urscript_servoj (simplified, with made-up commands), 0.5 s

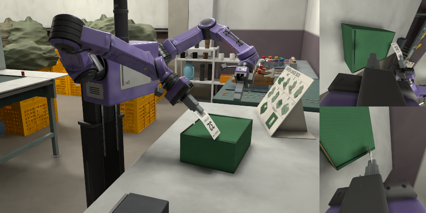R joints 132 43 52 133 -111 -66 23, 509 -103 208, 75 14 -64, 63 12 77, 0. L joints 135 48 35 101 -7 -54 34, 536 162 202, 11 -66 -74, 13 -73 67, 0. Torso joints 719. Base. Camera 1006 -963 508, -59 76 -28, 79 61 -1
right: servoj([2.2989, 0.7431, 0.9026, 2.3271, -1.9328, -1.1603, 0.4064])
right: rq_move(254)
left: servoj([2.3634, 0.8422, 0.6122, 1.7577, -0.1235, -0.9429, 0.5892])
left: rq_move(255)
set_torso([0.719])
set_base([0.000, 0.000, 0.0000])

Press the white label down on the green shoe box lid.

right: servoj([2.2092, 0.3061, 1.0683, 2.0938, -1.7676, -1.2832, 0.6305])
right: rq_move(255)
left: rq_move(254)
set_base([0.000, 0.000, 0.0004])
